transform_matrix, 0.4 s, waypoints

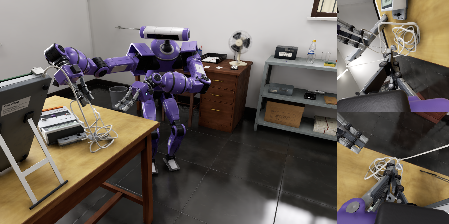R 740 -543 987, 47 44 -77, 76 -64 10, 0. L 701 -379 920, 53 -77 -35, -20 28 -94, 0. Camera 1815 -474 1376, -88 26 -40, 28 96 1
right matrix: 0.451 0.758 0.472 0.740 0.628 -0.645 0.436 -0.543 0.635 0.100 -0.766 0.987; gripper: 0.000
left matrix: -0.825 -0.200 0.528 0.701 -0.565 0.285 -0.774 -0.379 0.005 -0.937 -0.348 0.920; gripper: 0.000

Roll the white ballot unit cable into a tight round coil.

right matrix: 0.316 0.846 0.429 0.739 0.731 -0.506 0.459 -0.534 0.605 0.168 -0.778 0.985
left matrix: -0.825 -0.200 0.528 0.701 -0.565 0.285 -0.775 -0.379 0.005 -0.937 -0.348 0.920
